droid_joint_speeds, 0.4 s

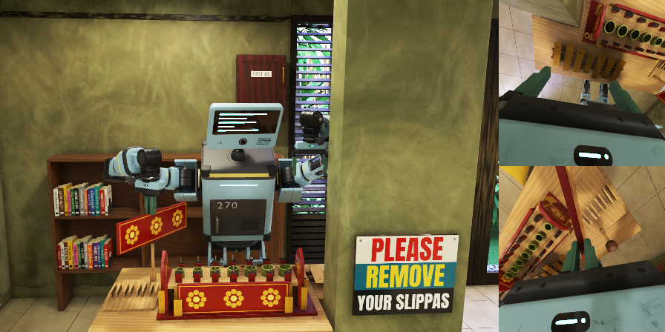R joints 143 62 -94 103 -74 105 -105, 467 -350 1092, 1 -1 -100, -53 -85 0, 11. L joints 158 47 -91 94 123 -115 55, 430 266 1234, 0 0 -100, 0 -100 0, 110. Torso joints 401. Base. Camera 2088 -91 1538, -98 7 -17, 7 100 1

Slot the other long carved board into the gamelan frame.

[0.02, -0.40, -0.02, 0.13, 0.13, -0.18, 1.22, 1.00, 0.00, 0.00, 0.00, 0.00, 0.00, 0.00, 0.00, 0.00, 0.000, 0.000, 0.000, 0.000]
